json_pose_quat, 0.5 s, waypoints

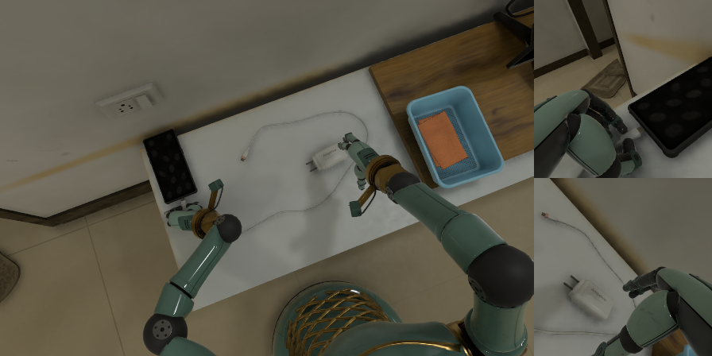R 439 -136 99, 0 0 -100, 100 0 0, 81, tips 13 -10 103, 18 89 104, 3 90 105. L 504 243 0, 47 -4 -88, -9 -100 0, 3, tips 15 -26 90, 16 -47 91, 6 -37 55. Camera 306 102 917, 20 -7 -98, -36 -93 -1
{"right": {"position": [0.439, -0.136, 0.099], "rotation": [0.000, -0.707, -0.707, 0.001], "gripper": 0.081, "thumb": [0.013, -0.010, 0.103], "index": [0.018, 0.089, 0.104], "middle": [0.003, 0.090, 0.105]}, "left": {"position": [0.504, 0.243, 0.000], "rotation": [0.009, 0.969, -0.045, 0.241], "gripper": 0.003, "thumb": [0.015, -0.026, 0.090], "index": [0.016, -0.047, 0.091], "middle": [0.006, -0.037, 0.055]}}

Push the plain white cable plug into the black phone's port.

{"right": {"position": [0.439, -0.136, 0.098], "rotation": [0.001, -0.707, -0.707, 0.001]}, "left": {"position": [0.508, 0.244, 0.000], "rotation": [0.010, 0.969, -0.048, 0.240], "gripper": 0.000, "thumb": [0.015, -0.029, 0.089], "index": [0.016, -0.044, 0.090]}}
